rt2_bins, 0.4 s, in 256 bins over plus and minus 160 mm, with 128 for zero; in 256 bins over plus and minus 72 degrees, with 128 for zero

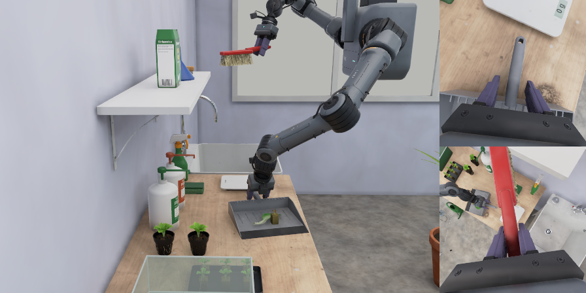R 438 -180 588, 32 27 -91, 66 -76 0, 26. L 454 157 41, 11 -48 -87, -97 -23 0, 54. Base. Camera 541 1695 688, 4 -96 -27, -100 -4 -1

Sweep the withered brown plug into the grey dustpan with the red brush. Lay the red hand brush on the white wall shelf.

0 128 128 128 128 128 128 254 109 164 182 128 128 139 108 128 128 128
